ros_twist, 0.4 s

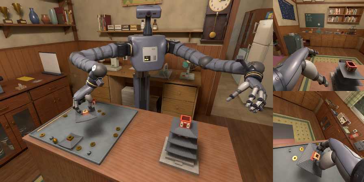R 510 -497 195, 0 0 -100, 16 -99 0, 20, tips 15 28 124, 23 63 126, 7 63 125, -10 42 56, -22 42 51. L 786 145 293, 3 -70 -71, -93 24 -28, 96, tips 15 12 123, 21 -106 124, 4 -106 125, -13 -107 122, -28 -104 102. Base. Camera 1151 -387 580, -88 23 -42, 26 97 -1

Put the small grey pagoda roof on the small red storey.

right_twist: {linear: {x: 0.145, y: 0.227, z: 0.066}, angular: {x: -0.01, y: 0.01, z: 0.43}}
right_gripper: {position: 0.005}
right_thumb: {thumb_x: 0.000, thumb_y: 0.000, thumb_z: 0.000}
right_index: {index_x: 0.000, index_y: 0.000, index_z: 0.000}
right_middle: {middle_x: 0.000, middle_y: 0.000, middle_z: 0.000}
right_ring: {ring_x: 0.000, ring_y: 0.000, ring_z: 0.000}
right_little: {little_x: 0.000, little_y: 0.000, little_z: 0.000}
left_twist: {linear: {x: 0.000, y: 0.000, z: 0.000}, angular: {x: 0.00, y: 0.00, z: 0.00}}
left_gripper: {position: 0.096}
left_thumb: {thumb_x: 0.000, thumb_y: 0.000, thumb_z: 0.000}
left_index: {index_x: 0.000, index_y: 0.000, index_z: 0.000}
left_middle: {middle_x: 0.000, middle_y: 0.000, middle_z: 0.000}
left_ring: {ring_x: 0.000, ring_y: 0.000, ring_z: 0.000}
left_little: {little_x: 0.000, little_y: 0.000, little_z: 0.000}
cmd_vel: {linear: {x: 0.000, y: 0.000}, angular: {z: 0.000}}
